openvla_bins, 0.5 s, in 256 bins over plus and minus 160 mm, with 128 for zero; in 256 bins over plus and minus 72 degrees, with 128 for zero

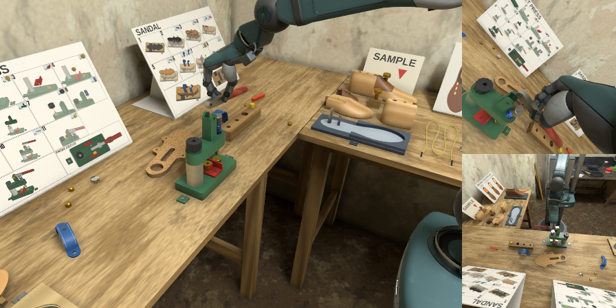R -24 -136 843, 0 77 63, -86 -32 39, 7, tips 16 37 123, 23 60 125, 7 58 124. Base. Camera 554, 3 -83 -55

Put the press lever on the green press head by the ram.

128 129 129 128 128 128 0 129 128 128 128 128 128 128 128 128 128 128 128
